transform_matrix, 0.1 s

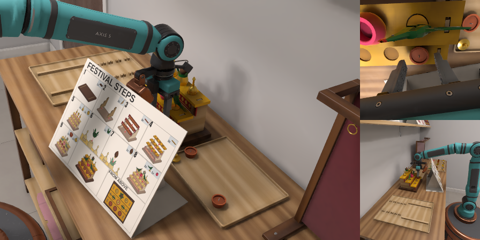R 662 172 878, 0 0 -100, 51 -86 0, 51. Base. Camera 457 -769 1543, 23 78 -59, 97 -21 10
matrix: 0.861 0.508 0.000 0.662 0.508 -0.861 0.001 0.172 0.000 -0.001 -1.000 0.878; gripper: 0.051
base: 0.000 0.000 0.000

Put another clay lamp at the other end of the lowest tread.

matrix: 0.731 0.683 0.004 0.685 0.682 -0.730 0.037 0.146 0.028 -0.024 -0.999 0.915
